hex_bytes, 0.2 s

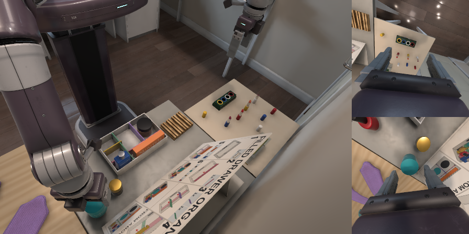R -150 546 141, 1 100 0, 100 -1 1, 69. L 278 398 645, 1 100 0, 65 -1 76, 94. Base. Camera 645, 9 79 61, 99 -12 0

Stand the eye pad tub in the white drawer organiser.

7FC7F9823800800800430800800800800800800000800800800
